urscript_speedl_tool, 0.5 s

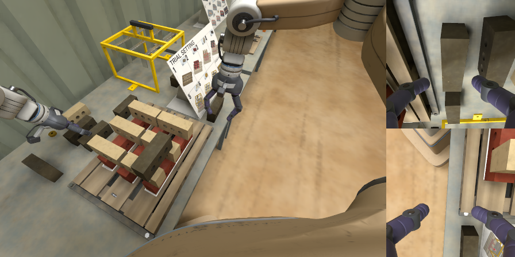R 92 421 379, -8 98 -17, -90 0 43, 53, tips 0 -35 146, 0 34 146. L -420 500 370, 17 93 34, -89 0 46, 52, tips 0 35 146, 0 -34 146. Base. Camera 612, 0 80 60, 100 0 0

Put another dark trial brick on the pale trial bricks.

speedl(in_tool([-0.004, -0.001, 0.001, 0.00, 0.00, 0.00]), a=5) # right
rq_move(149) # right
set_thumb([0.000, 0.000, 0.000]) # right
set_index([0.000, 0.000, 0.000]) # right
speedl(in_tool([-0.003, -0.001, 0.001, 0.00, 0.00, 0.00]), a=5) # left
rq_move(149) # left
set_thumb([0.000, 0.000, 0.000]) # left
set_index([0.000, 0.000, 0.000]) # left
set_base([0.169, -0.173, 0.000])
